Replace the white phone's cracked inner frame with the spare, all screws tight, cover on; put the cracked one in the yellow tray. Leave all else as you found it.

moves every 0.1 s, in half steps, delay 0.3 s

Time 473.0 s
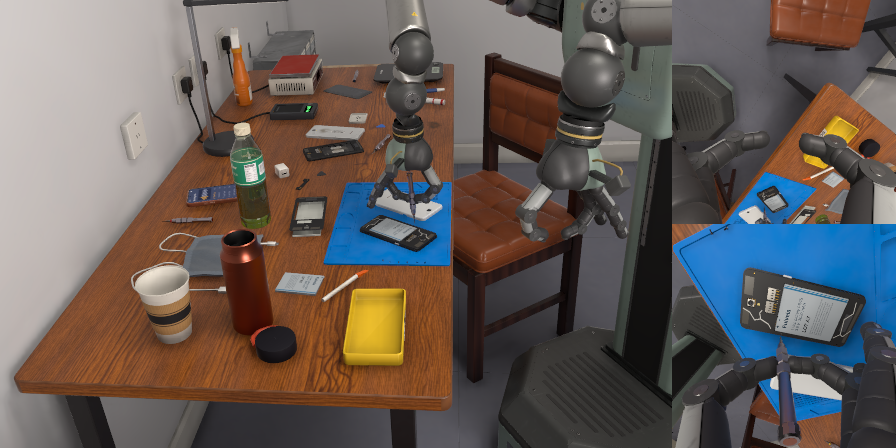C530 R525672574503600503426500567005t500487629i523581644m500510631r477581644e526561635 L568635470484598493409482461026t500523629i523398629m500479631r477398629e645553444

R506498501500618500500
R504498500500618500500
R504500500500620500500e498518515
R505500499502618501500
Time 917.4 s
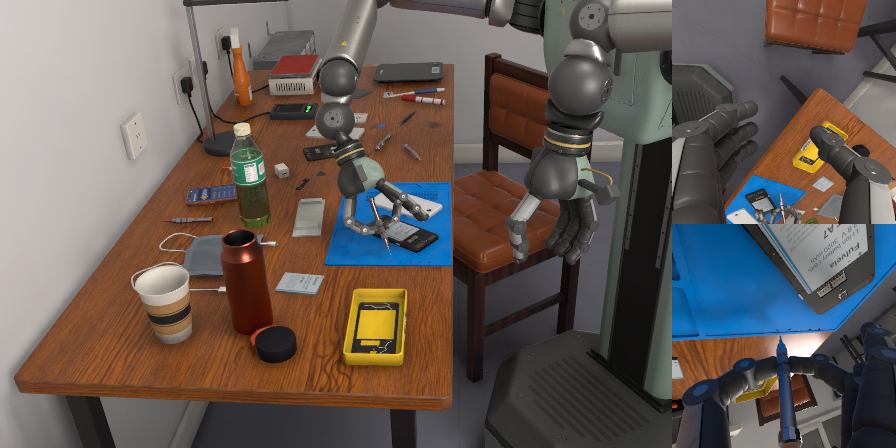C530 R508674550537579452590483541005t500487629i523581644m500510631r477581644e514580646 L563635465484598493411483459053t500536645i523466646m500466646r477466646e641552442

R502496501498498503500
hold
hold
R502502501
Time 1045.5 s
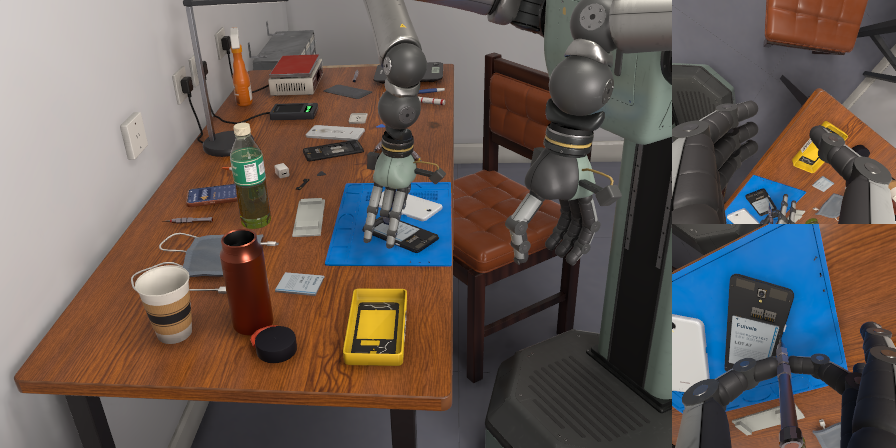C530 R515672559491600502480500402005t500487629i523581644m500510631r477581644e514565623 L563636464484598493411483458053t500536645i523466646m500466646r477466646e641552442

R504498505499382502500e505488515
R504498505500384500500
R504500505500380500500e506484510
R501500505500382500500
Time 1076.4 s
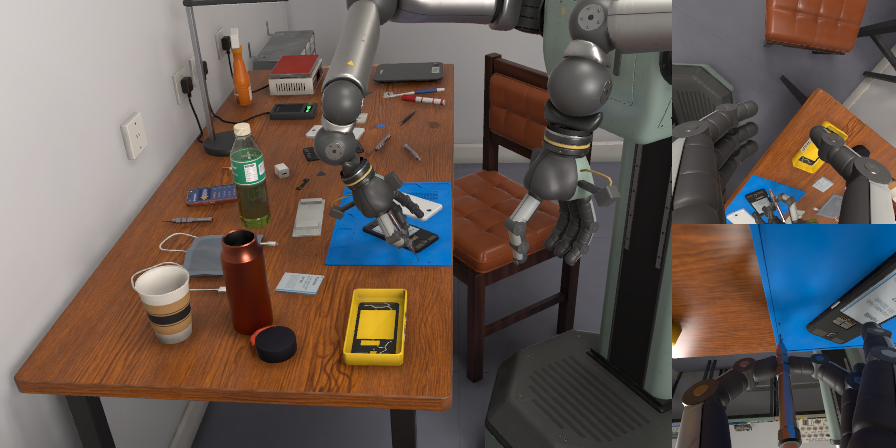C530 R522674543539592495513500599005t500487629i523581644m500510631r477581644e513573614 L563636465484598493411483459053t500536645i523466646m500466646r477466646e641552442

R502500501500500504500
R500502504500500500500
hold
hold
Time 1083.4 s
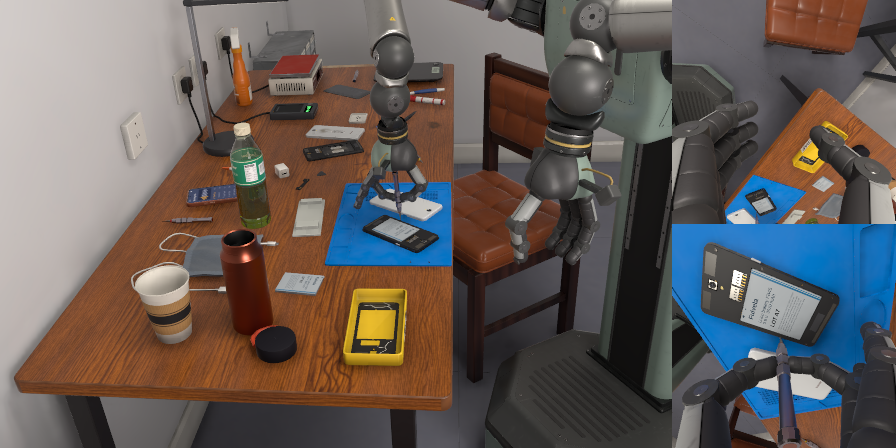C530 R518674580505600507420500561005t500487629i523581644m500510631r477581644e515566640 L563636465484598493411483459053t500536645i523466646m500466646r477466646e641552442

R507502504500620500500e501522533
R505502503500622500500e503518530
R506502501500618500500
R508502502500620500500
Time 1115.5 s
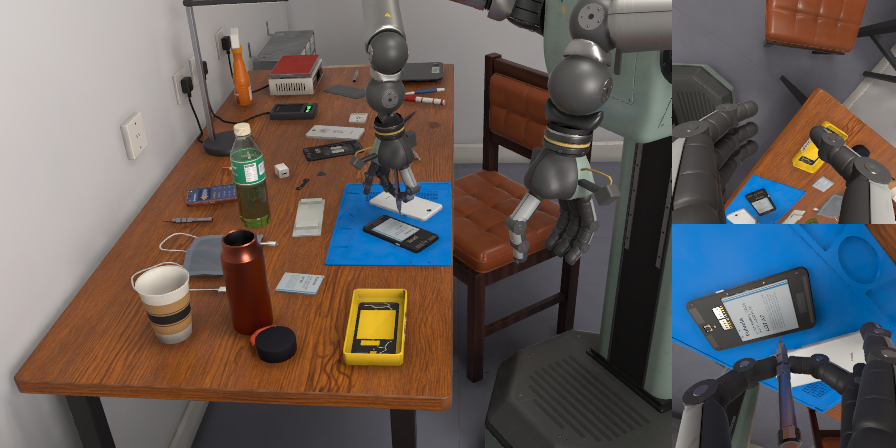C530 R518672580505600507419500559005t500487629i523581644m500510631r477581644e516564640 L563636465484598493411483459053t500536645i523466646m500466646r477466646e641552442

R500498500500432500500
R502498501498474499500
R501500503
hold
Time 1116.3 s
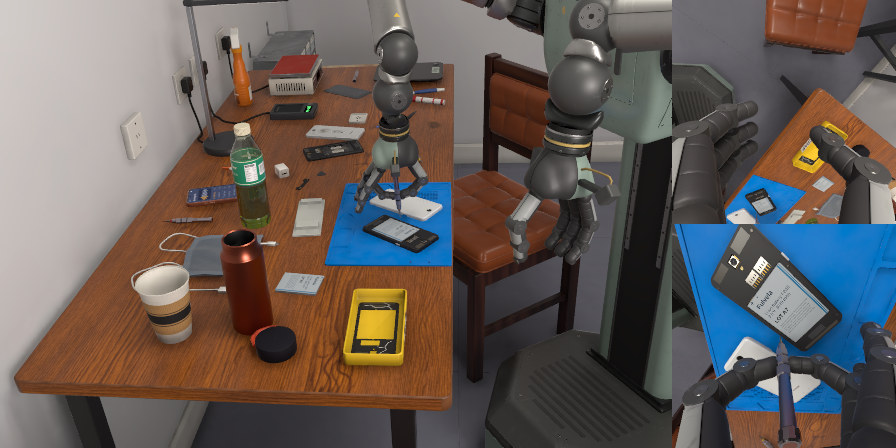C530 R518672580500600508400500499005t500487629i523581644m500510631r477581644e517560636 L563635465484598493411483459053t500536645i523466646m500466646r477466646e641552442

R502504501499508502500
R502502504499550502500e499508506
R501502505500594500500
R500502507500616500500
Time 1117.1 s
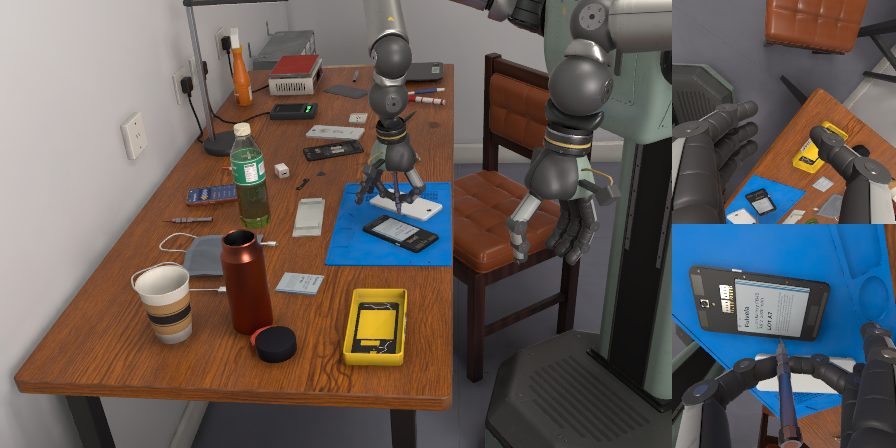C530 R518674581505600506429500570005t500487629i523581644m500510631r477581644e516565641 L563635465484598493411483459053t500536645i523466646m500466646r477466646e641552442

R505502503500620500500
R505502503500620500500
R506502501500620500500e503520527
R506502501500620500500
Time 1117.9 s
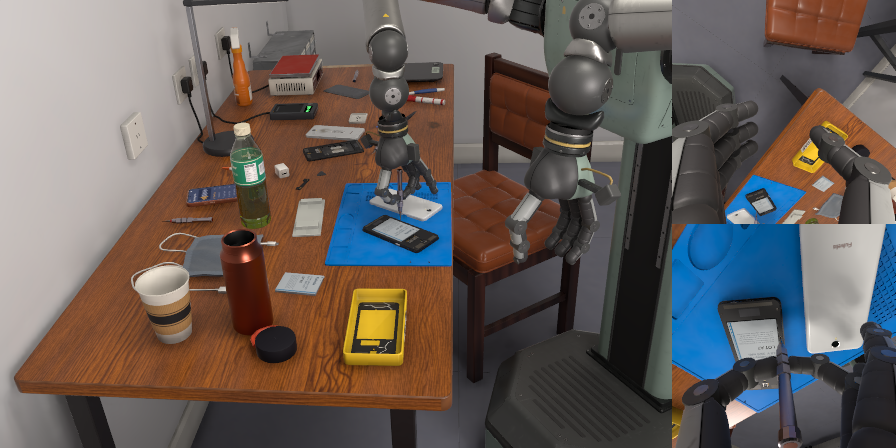C530 R520674581504600492584501554005t500487629i523581644m500510631r477581644e517574654 L563635465484598493411483459053t500536645i523466646m500466646r477466646e641552442

R501502498501622498500e494508490
R501502498501620498500
R501502498500620500500e493504477
R501502498500620500500
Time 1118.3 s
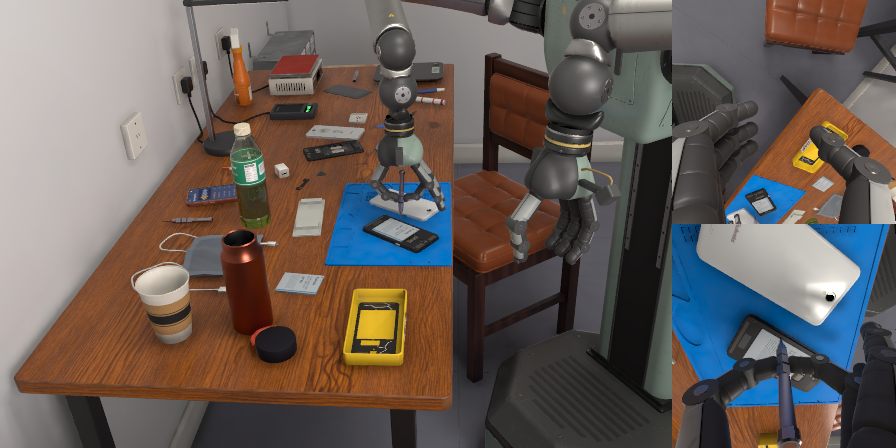C530 R520674580496600492591500458005t500487629i523581644m500510631r477581644e516576653 L563635465484598493411483459053t500536645i523466646m500466646r477466646e641552442

R498502499500622500500e491502472
R497502501500620500500e495482462
R497502501500620500500
R497502501501620498500e496488463
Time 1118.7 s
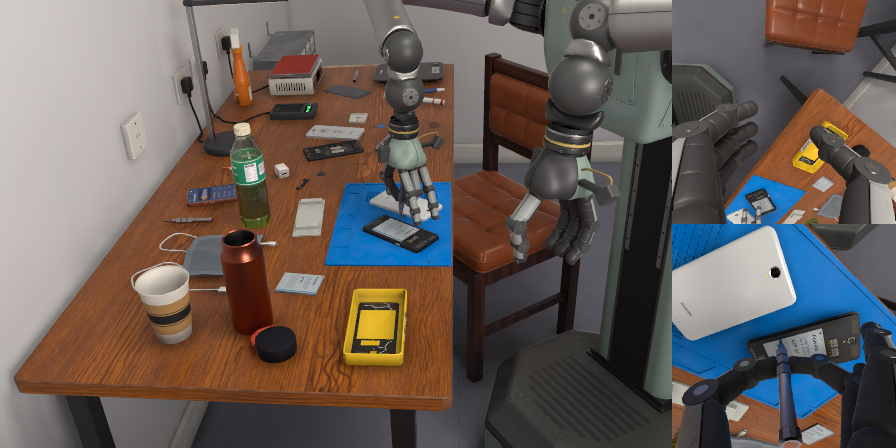C530 R519674579492600497525499403005t500487629i523581644m500510631r477581644e515576649 L563635465484598493411483459053t500536645i523466646m500466646r477466646e641552442

R496502502501620498500e498482468
R497502505500620500500
R498502503500612500500e498504485
R500502504500570500500
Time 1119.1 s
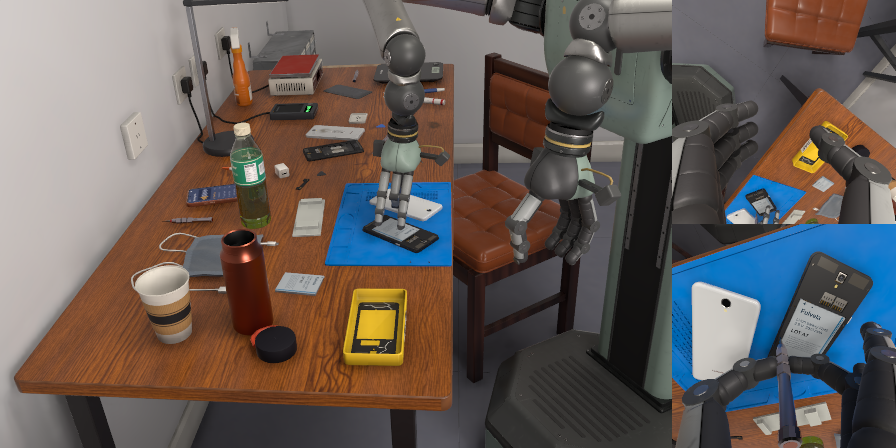C530 R519674579493600504450500414005t500487629i523581644m500510631r477581644e514572642 L563636465484598493411483459053t500536645i523466646m500466646r477466646e641552442

R501502503500526500500
R501502503500506500500
hold
hold
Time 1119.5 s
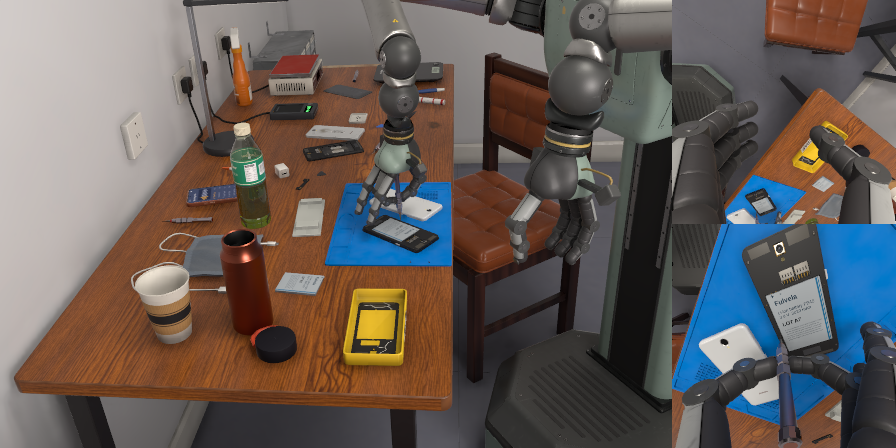C530 R518674579496600507412500452005t500487629i523581644m500510631r477581644e514572640 L563636465484598493411483459053t500536645i523466646m500466646r477466646e641552442

hold
R501494503
R501486503500492500500
R500488500500450500500
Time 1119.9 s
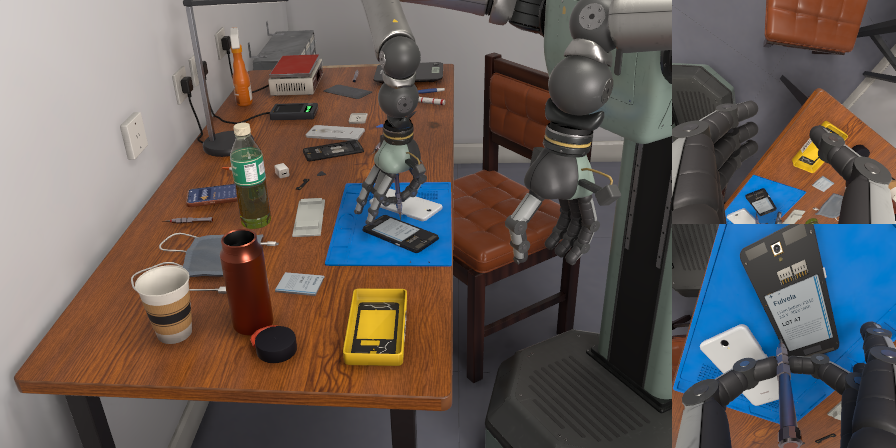C530 R518674579496600507412500452005t500487629i523581644m500510631r477581644e514572640 L563636465484598493411483459053t500536645i523466646m500466646r477466646e641552442

R503494499500406500500
R505498499499386502500e504488509
R505498499499384502500
R504498500500382500500
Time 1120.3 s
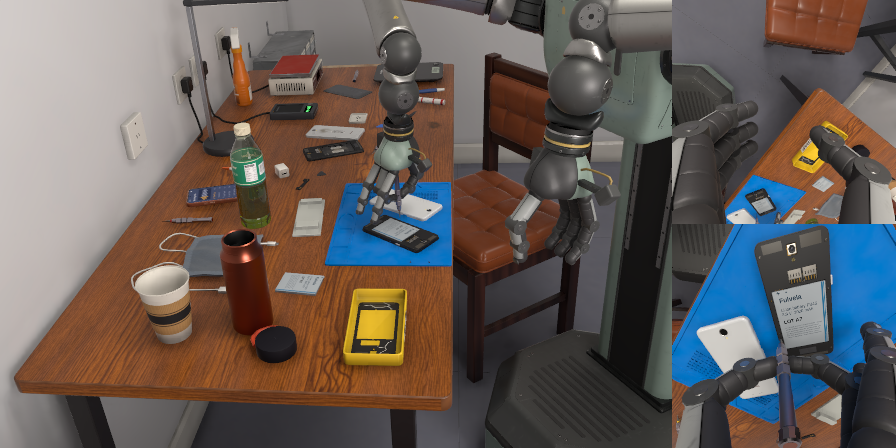C530 R518673579494600505435500424005t500487629i523581644m500510631r477581644e514571641 L563636465484598493411483459053t500536645i523466646m500466646r477466646e641552442

R505500503500382500500e507494520
R505498503500382500500
R505496503500382500500
R505498503500382500500e506496522
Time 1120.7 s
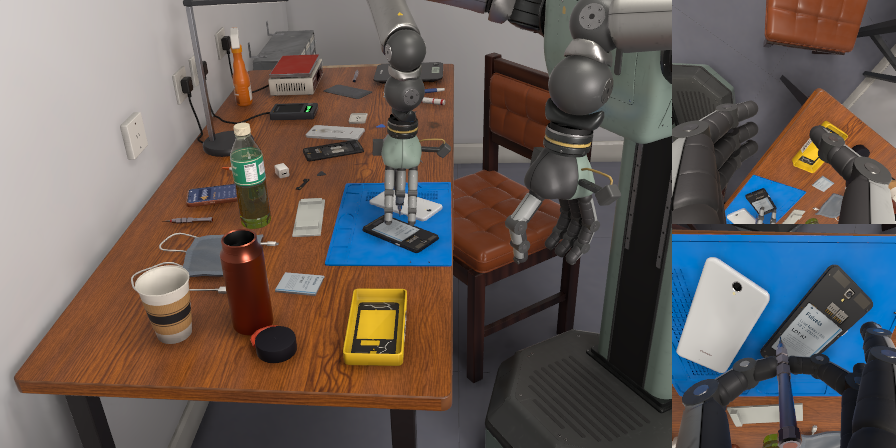C530 R519673579492600498518500402005t500487629i523581644m500510631r477581644e515569645 L563636465484598493411483459053t500536645i523466646m500466646r477466646e641552442

R503500502500382500500
R502500504500382500500e505492515
R503500507500380500500
R501498505500380500500
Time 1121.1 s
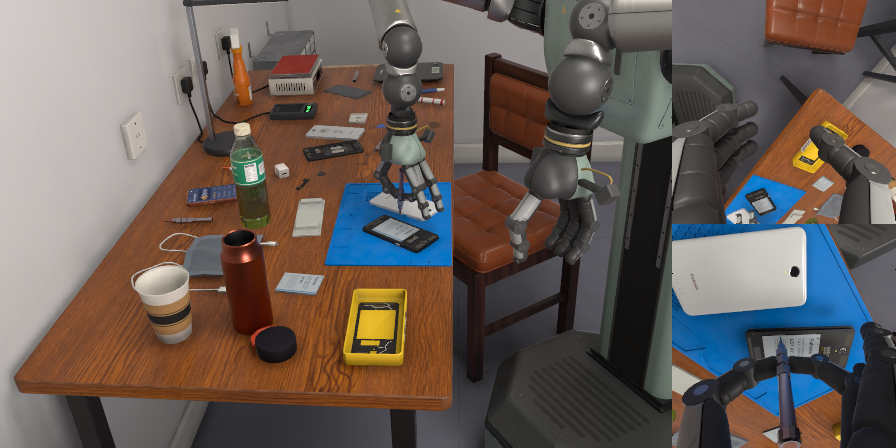C530 R520672579496600493587500452005t500487629i523581644m500510631r477581644e517568650 L563635465484598493411483459053t500536645i523466646m500466646r477466646e641552442

R500498504500382500500e500492496
R500498504498382499500e498502496
R500498504498382499500
R500500504499382502500
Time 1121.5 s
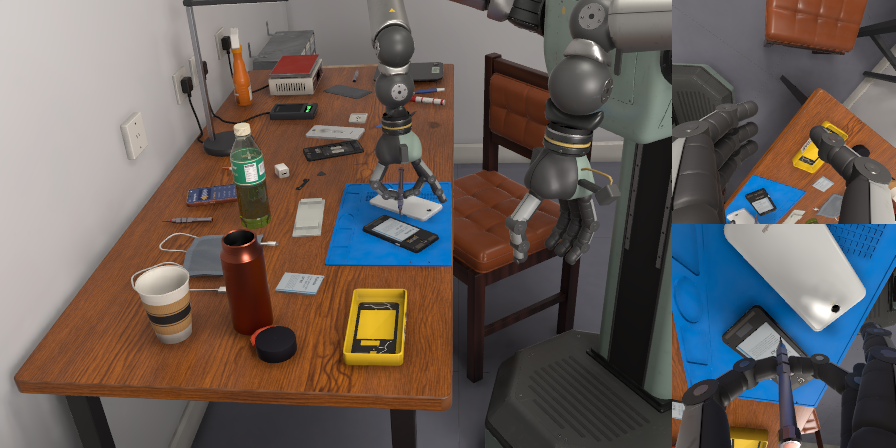C530 R520672580504600493588500548005t500487629i523581644m500510631r477581644e518567651 L563635465484598493411483459053t500536645i523466646m500466646r477466646e641552442

R496498502499380502500
R497498501500382500500e494500475
R497498501500382500500
R499498502500380500500
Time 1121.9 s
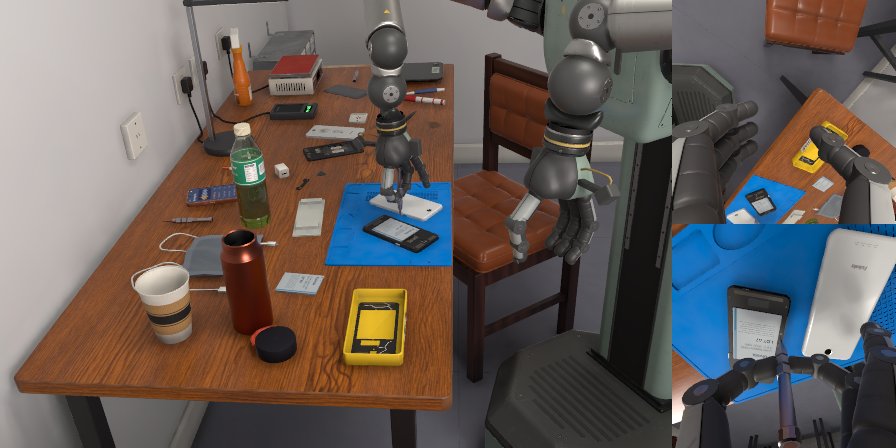C530 R519673581508600497528501596005t500487629i523581644m500510631r477581644e517566648 L563636465484598493411483459053t500536645i523466646m500466646r477466646e641552442

R497498501499380502500
R498500499499382502500e497496470
R499498497500382500500
R499498497500380500500
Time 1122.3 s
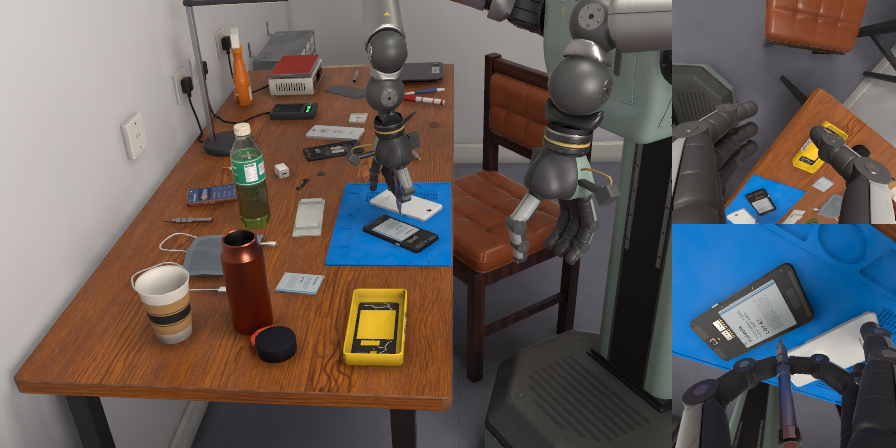C530 R519672581506600504443500582005t500487629i523581644m500510631r477581644e516564642 L563636465484598493411483459053t500536645i523466646m500466646r477466646e641552442

R500498500500390500500
R503498499500432500500
R502498501500476500500
hold
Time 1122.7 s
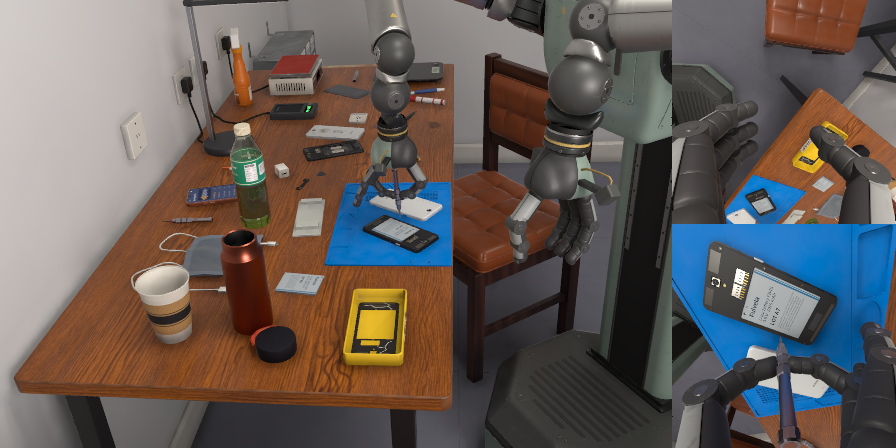C530 R518672580500600508400500510005t500487629i523581644m500510631r477581644e516562637 L563636465484598493411483459053t500536645i523466646m500466646r477466646e641552442

hold
R502508501
R502516501
R502512501
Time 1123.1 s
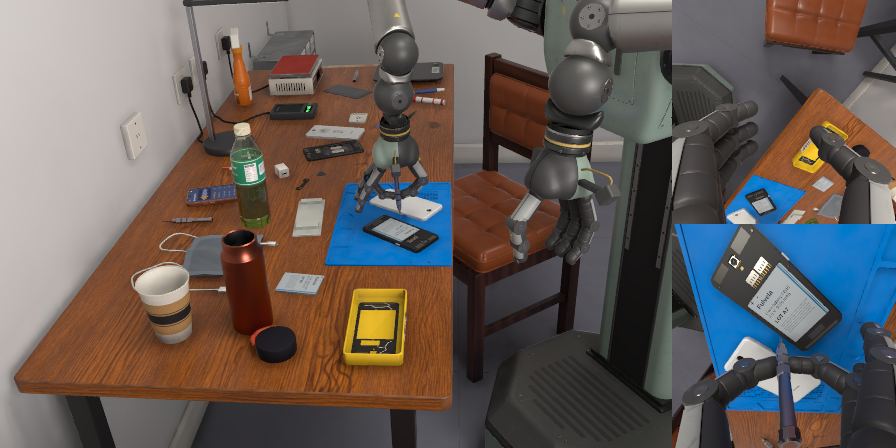C530 R518673580499600508400500499005t500487629i523581644m500510631r477581644e516561637 L563636465484598493411483459053t500536645i523466646m500466646r477466646e641552442

R501504503500508500500
R501502503500546500500
R501502505500586500500
R501502505500608500500
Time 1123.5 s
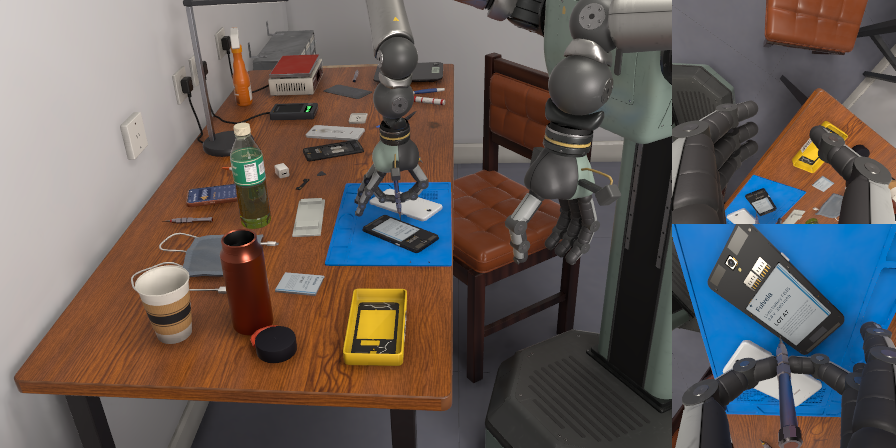C530 R518674580500600508400500501005t500487629i523581644m500510631r477581644e516563636 L563635465484598493411483459053t500536645i523466646m500466646r477466646e641552442

R503502507500612500500
R503502507500612500500e499522530
R504504505499610502500
R504502505500612500500
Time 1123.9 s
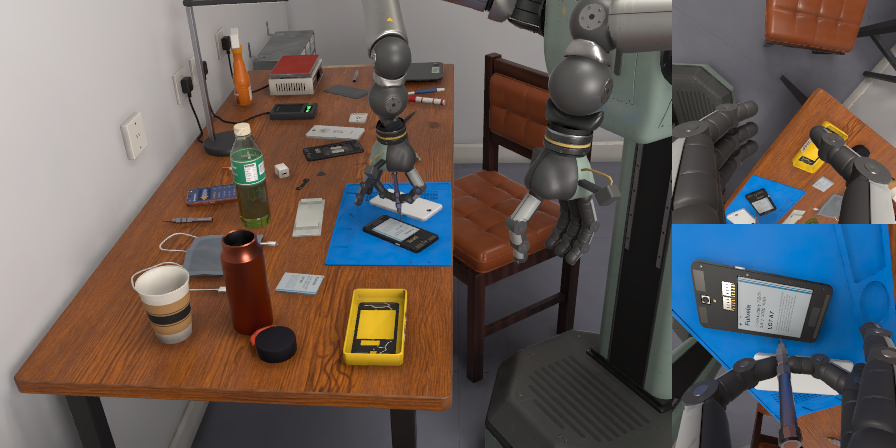C530 R518674581506600505433500574005t500487629i523581644m500510631r477581644e515567641 L563636465484598493411483459053t500536645i523466646m500466646r477466646e641552442

R504502505500614500500e502520529
R505504503500612500500
R508502502500610500500
R506502501500612500500
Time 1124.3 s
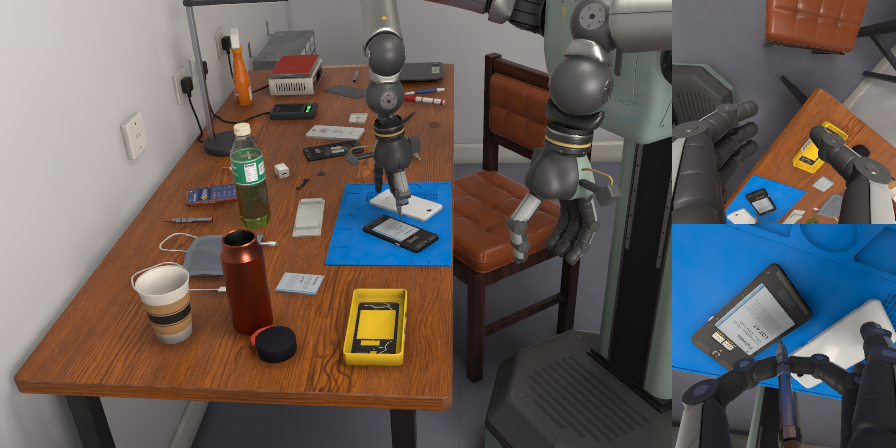C530 R519674581508600499509501600005t500487629i523581644m500510631r477581644e516571648 L563635465484598493411483459053t500536645i523466646m500466646r477466646e641552442

R506504501500612500500e503514518
R506502501501612498500
R504502500501606498500
R504504500500566500500
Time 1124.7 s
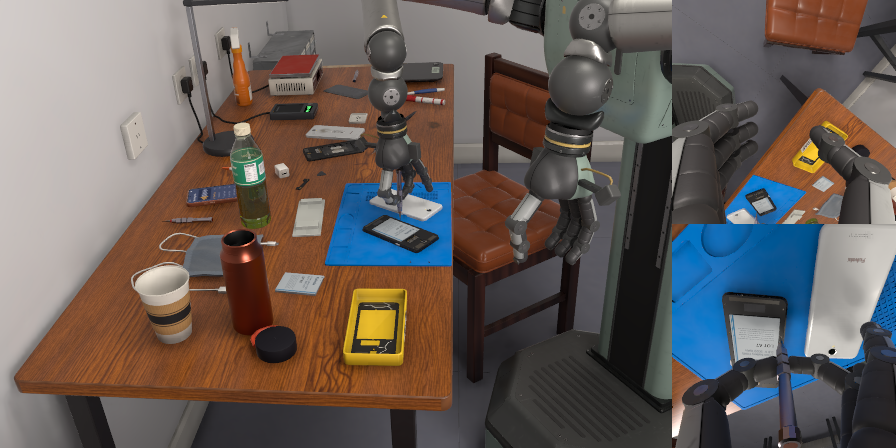C530 R520674581505600493572501569005t500487629i523581644m500510631r477581644e516575654 L563636465484598493411483459053t500536645i523466646m500466646r477466646e641552442

R503504502500524500500
hold
hold
R501494498
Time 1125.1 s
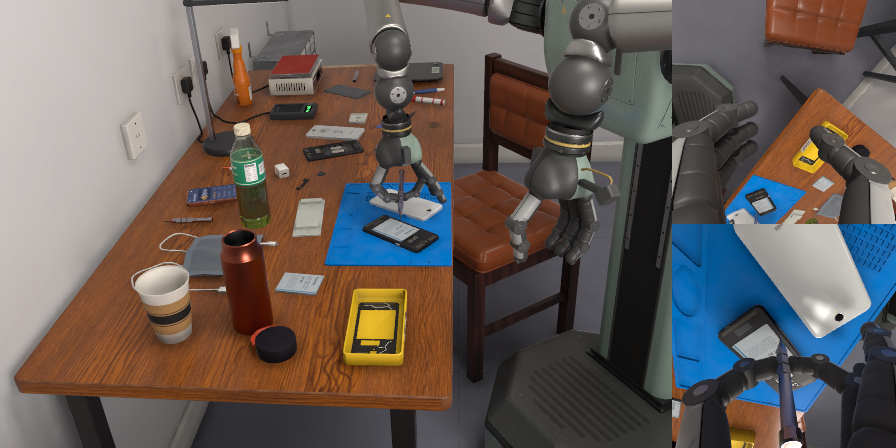C530 R520674580501600491597501526005t500487629i523581644m500510631r477581644e517577655 L563635465484598493411483459053t500536645i523466646m500466646r477466646e641552442

R502486497
R501486498
hold
R502498501
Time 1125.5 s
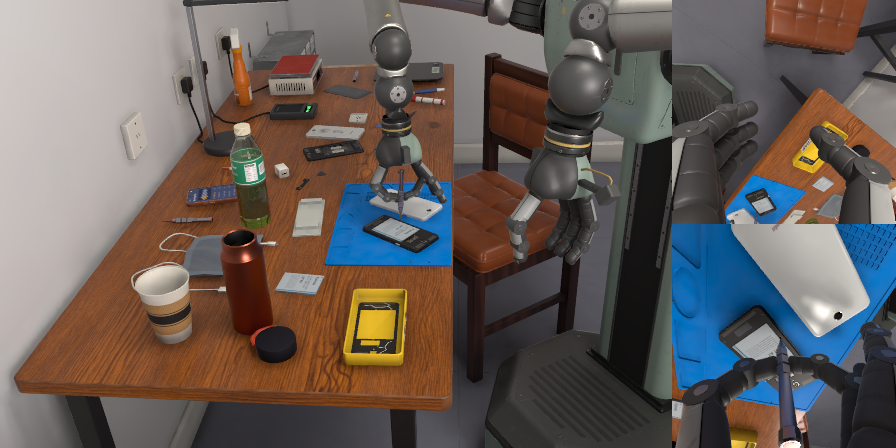C530 R520673580502600492597501526005t500487629i523581644m500510631r477581644e517576655 L563636465484598493411483459053t500536645i523466646m500466646r477466646e641552442

hold
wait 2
R501498503502492501500
R501498503502454501500e498490492
R500498504500414500500
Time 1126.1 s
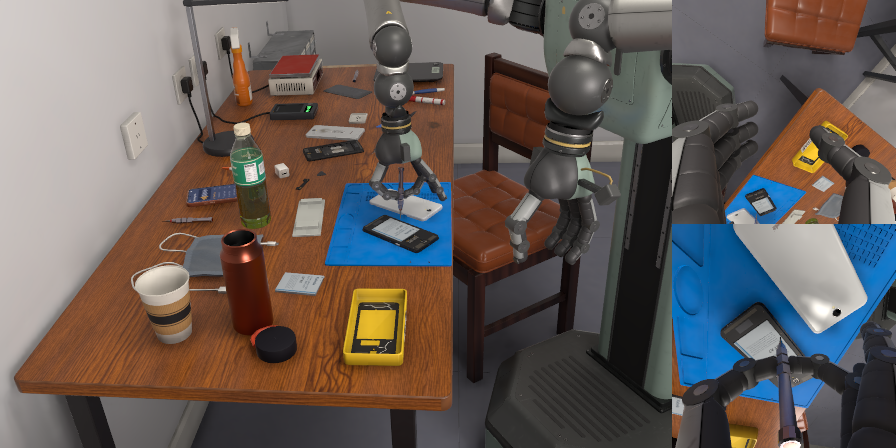C530 R520672580502600492597500526005t500487629i523581644m500510631r477581644e517576655 L563635465484598493411483459053t500536645i523466646m500466646r477466646e641552442

R500498504500394500500
R498500503500390500500e497482482
R498500503500392500500
R498498503500390500500
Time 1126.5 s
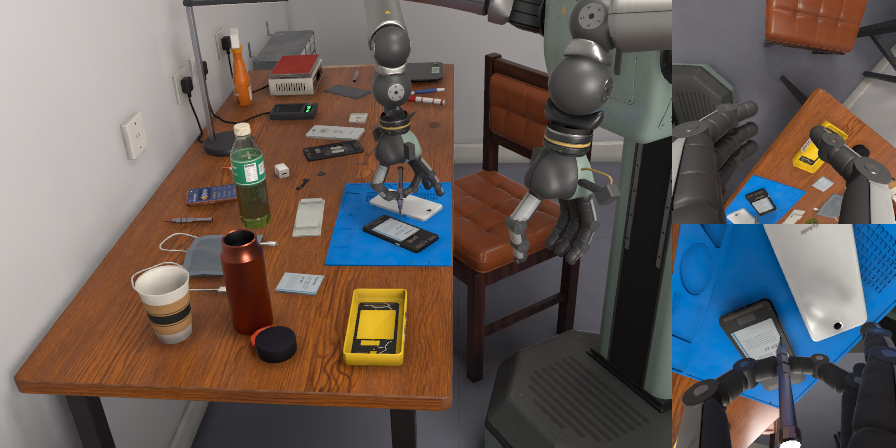C530 R520672580505600494577500564005t500487629i523581644m500510631r477581644e516574653 L563635465484598493411483459053t500536645i523466646m500466646r477466646e641552442

R499498502500390500500
R497498501500390500500e497480470
R497498501500390500500
R498498499500390500500
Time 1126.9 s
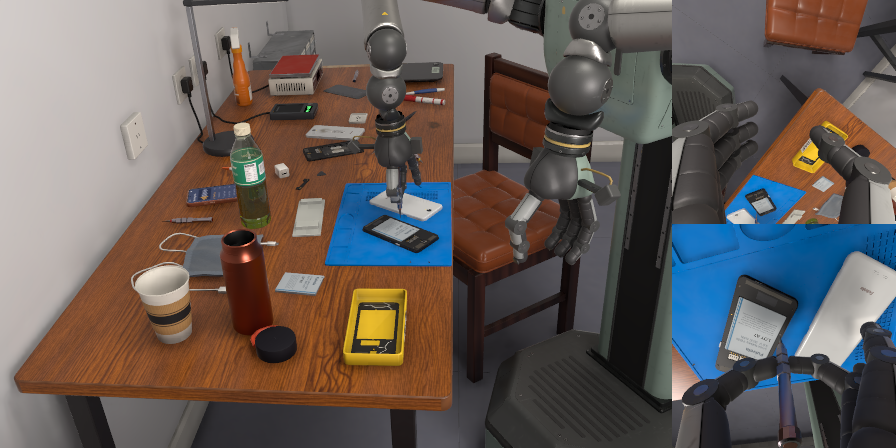C530 R519672581507600500505500600005t500487629i523581644m500510631r477581644e516571648 L563636465484598493411483459053t500536645i523466646m500466646r477466646e641552442

R498500499498390499500e500480472
R498498499498390499500
R499498497499392502500
R499498497499398502500
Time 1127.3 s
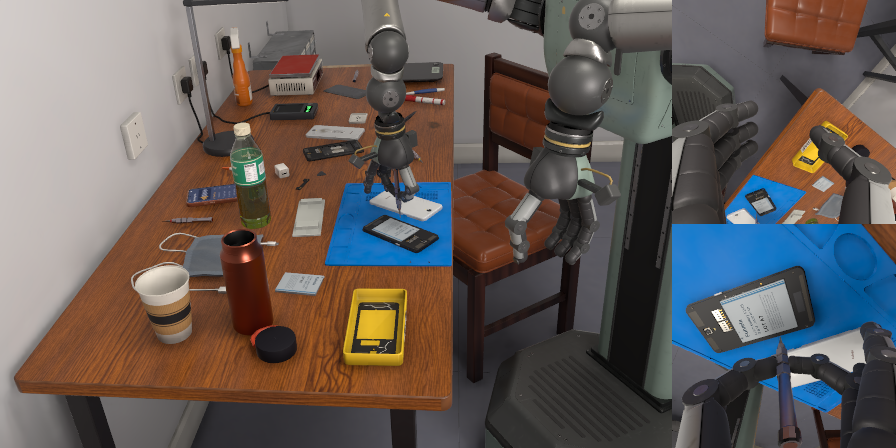C530 R519673581505600506430500571005t500487629i523581644m500510631r477581644e515566642 L563636465484598493411483459053t500536645i523466646m500466646r477466646e641552442

R500498500500436500500
hold
hold
R502498501500500500500
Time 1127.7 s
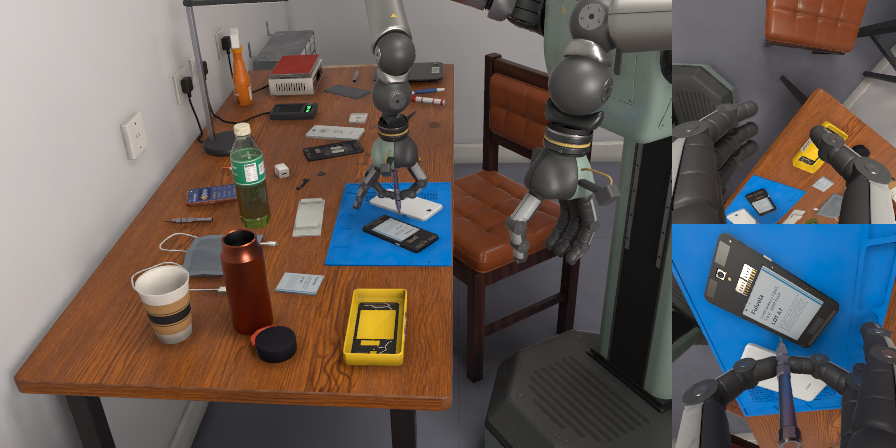C530 R518672580500600507400499503005t500487629i523581644m500510631r477581644e516563638 L563636465484598493411483459053t500536645i523466646m500466646r477466646e641552442

R502500501
R502508501
R504516500
hold
R502502501500508500500
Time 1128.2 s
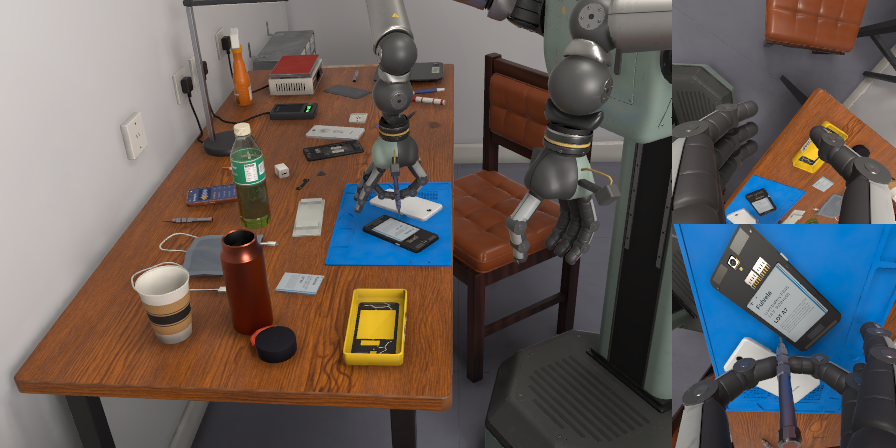C530 R518673580499600508400500499005t500487629i523581644m500510631r477581644e516564638 L563636465484598493411483459053t500536645i523466646m500466646r477466646e641552442

R501502503500546500500e499506502
R501502505500586500500
R502502508500606500500
R503502507500612500500e496522526
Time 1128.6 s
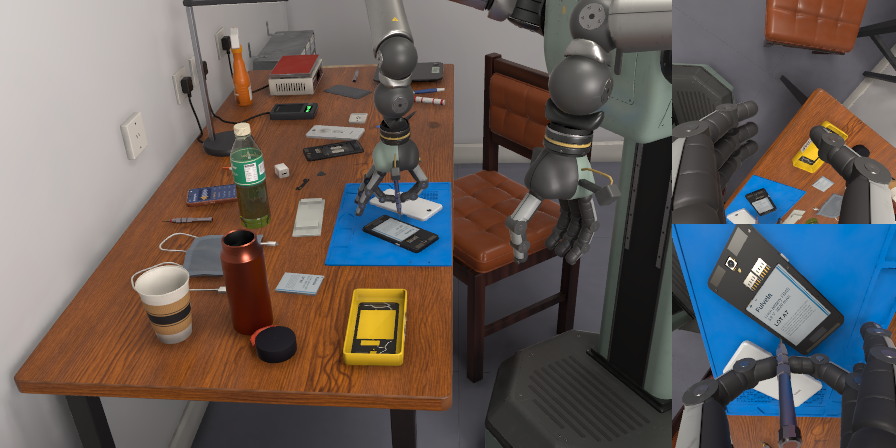C530 R518674580500600508401499513005t500487629i523581644m500510631r477581644e515564638 L563636465484598493411483458053t500536645i523466646m500466646r477466646e641552442

R504502505500612500500
R504504505500612500500
R504502505500614500500e502520529
R506502506500612500500
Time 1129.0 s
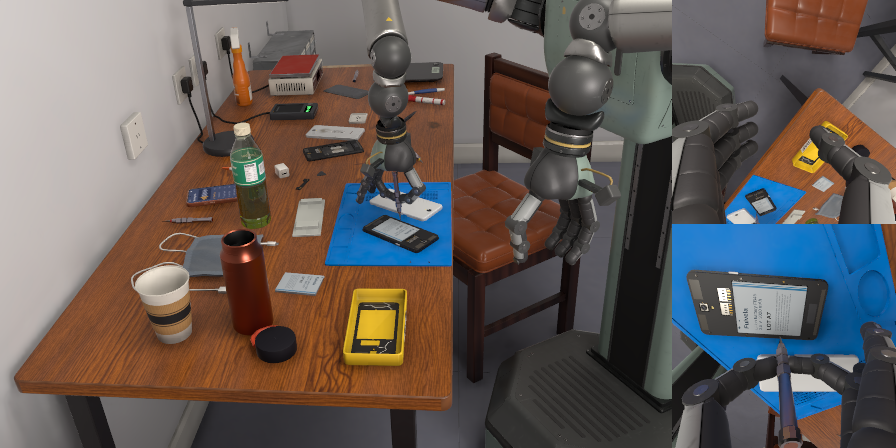C530 R518674581505600505432500574005t500487629i523581644m500510631r477581644e515569643 L563635465484598493411483459053t500536645i523466646m500466646r477466646e641552442

R507504504500612500500
R506502501500610500500e502518524
R506502501500610500500
R506504501500612500500
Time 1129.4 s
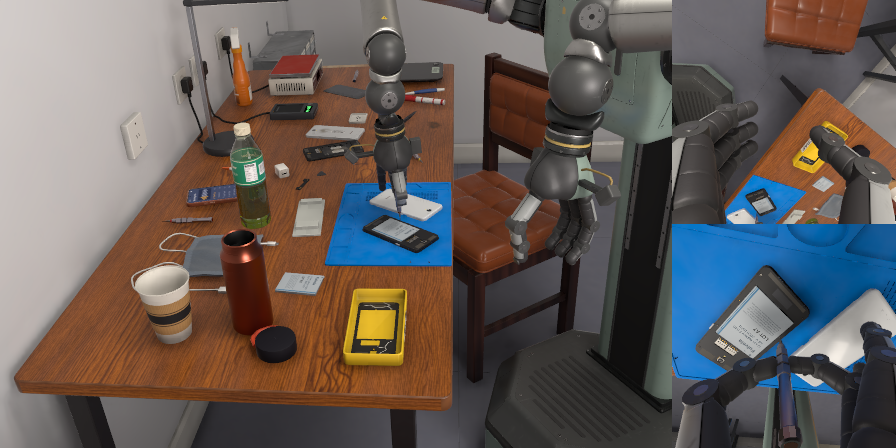C530 R519674581507600499509500600005t500487629i523581644m500510631r477581644e516573650 L563636465484598493411483458053t500536645i523466646m500466646r477466646e641552442

R506502501501612498500e502514513
R505502499501604498500
R504504500500566500500
R503502502500524500500
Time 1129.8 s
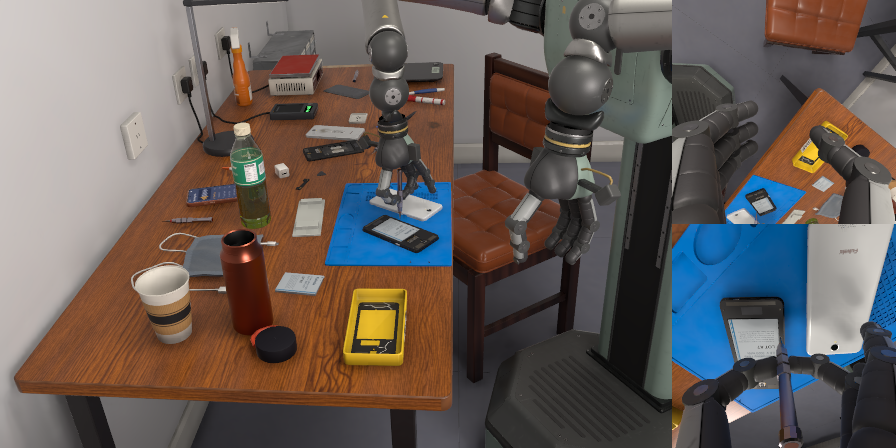C530 R520674581503600493585501553005t500487629i523581644m500510631r477581644e516576654 L563636465484598493411483459053t500536645i523466646m500466646r477466646e641552442

hold
hold
R501494498
R502486497
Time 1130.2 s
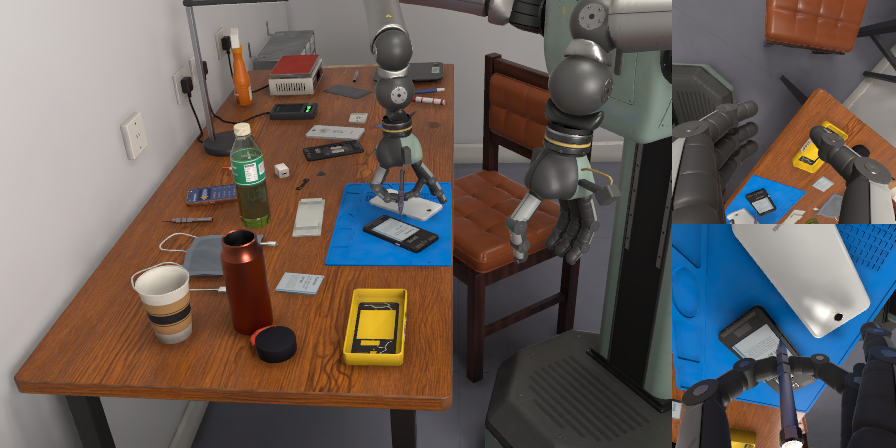C530 R520674580501600492597501526005t500487629i523581644m500510631r477581644e516577654 L563636465484598493411483459053t500536645i523466646m500466646r477466646e641552442

R501486498
hold
hold
hold
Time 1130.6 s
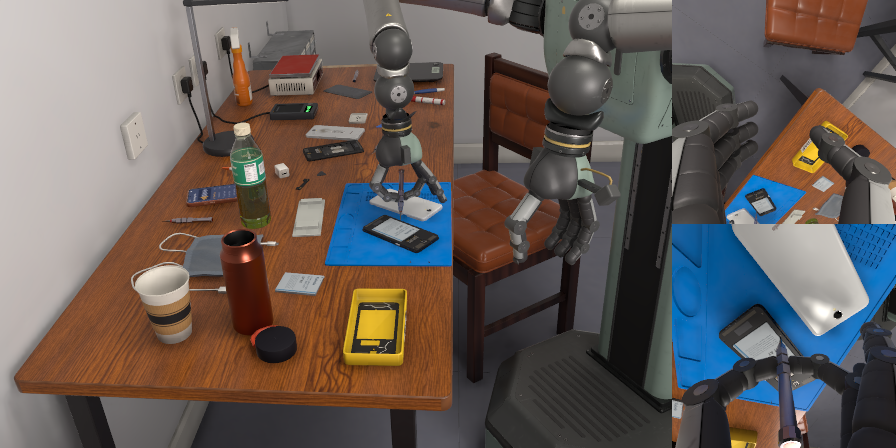C530 R520673580502600492597500526005t500487629i523581644m500510631r477581644e516576654 L563636465484598493411483459053t500536645i523466646m500466646r477466646e641552442

hold
R501500503500494500500
R501498503500454500500e499494497
R500498504500412500500
R498498503500394500500e498486485
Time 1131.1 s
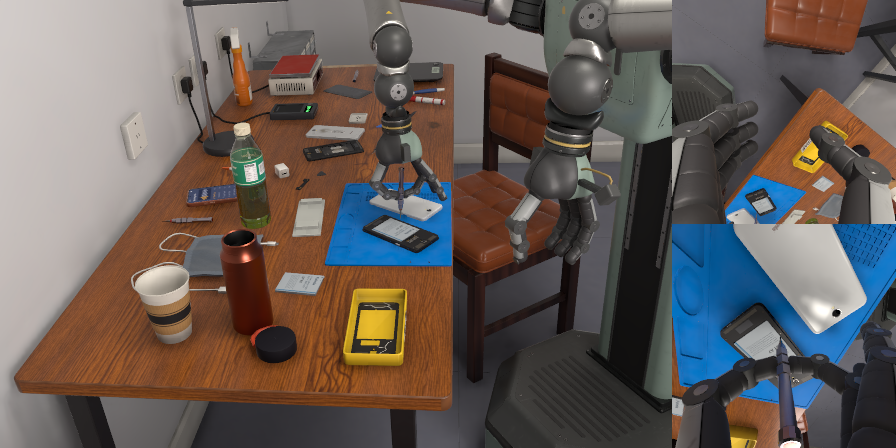C530 R520672580502600492597500526005t500487629i523581644m500510631r477581644e517576654 L563635465484598493411483459053t500536645i523466646m500466646r477466646e641552442

R498500503500390500500
R498498503500390500500
R500498504500392500500e497480477
R499498502498390499500
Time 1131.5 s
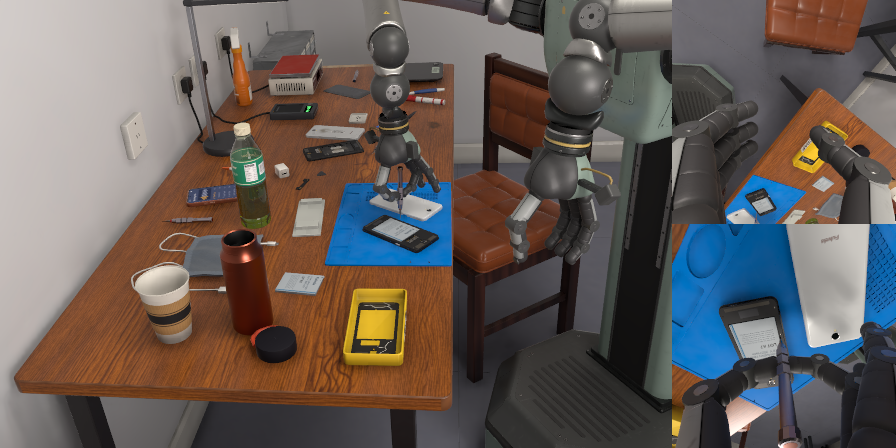C530 R520672581506600495562500579005t500487629i523581644m500510631r477581644e516573652 L563635465484598493411483459053t500536645i523466646m500466646r477466646e641552442

R497498501498390499500
R497498501499390502500
R497498498499390502500e499478467
R498498499500392500500
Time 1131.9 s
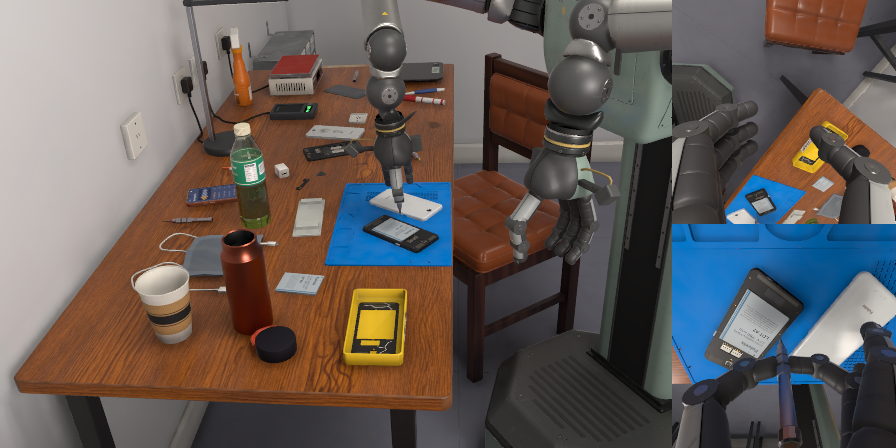C530 R519672581508600501484500599005t500487629i523581644m500510631r477581644e516570647 L563636465484598493411483459053t500536645i523466646m500466646r477466646e641552442

R498498499500390500500
R499498497500388500500
R499500497500398500500e503480476
R502500501500436500500
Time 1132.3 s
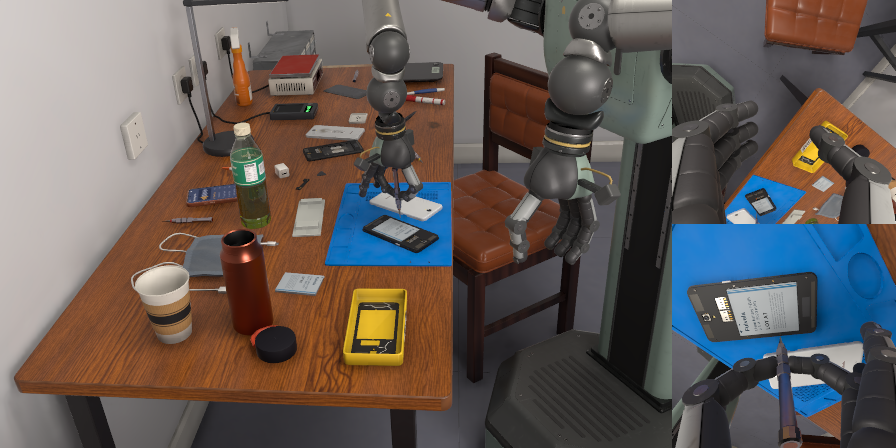C530 R518672581504600506417500556005t500487629i523581644m500510631r477581644e515566641 L563636465484598493411483459053t500536645i523466646m500466646r477466646e641552442

R502498501
hold
hold
R502508501
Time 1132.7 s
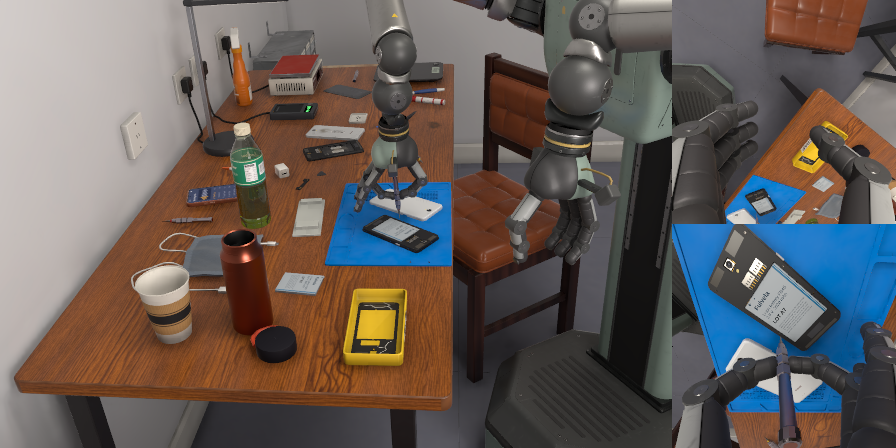C530 R518672580499600508400500499005t500487629i523581644m500510631r477581644e516563638 L563636464484598493411483459053t500536645i523466646m500466646r477466646e641552442

R503516499
R503512499
R502502501500506500500
R502502504500544500500
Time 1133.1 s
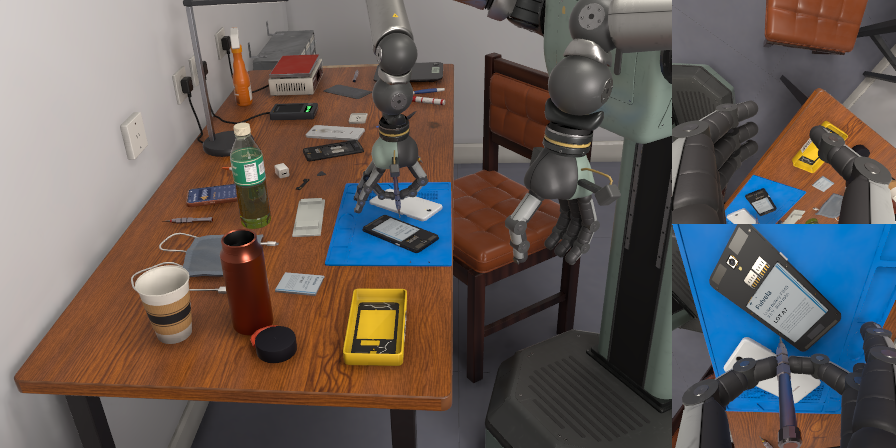C530 R518674580500600508400500499005t500487629i523581644m500510631r477581644e515564637 L563636465484598493411483459053t500536645i523466646m500466646r477466646e641552442

R501502505500588500500
R501502505500608500500
R503502507500612500500e498518527
R505502508500610500500
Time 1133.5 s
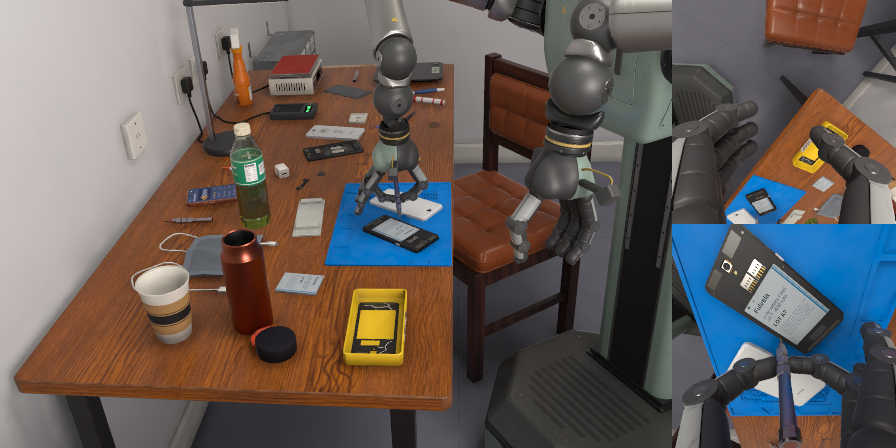C530 R518674580502600508405500531005t500487629i523581644m500510631r477581644e515566639 L563636464484598493411483458053t500536645i523466646m500466646r477466646e641552442

R506502506500610500500
R506502506500612500500
R505502503500614500500e503518527
R505502503500612500500
